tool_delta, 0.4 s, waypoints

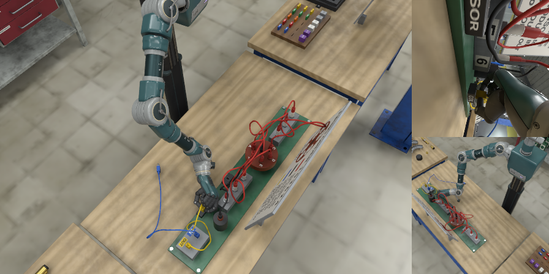R -82 1342 496, -46 48 -75, 79 -16 -59, 5, tips 15 32 106, 19 60 109, 7 45 63, -10 43 56, -22 42 51. Base. Camera 2181, -4 85 53, 100 5 0

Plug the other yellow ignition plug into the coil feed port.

R502499499502501496495t507517491i504481487m500500500r500500500l500500500 B500500500
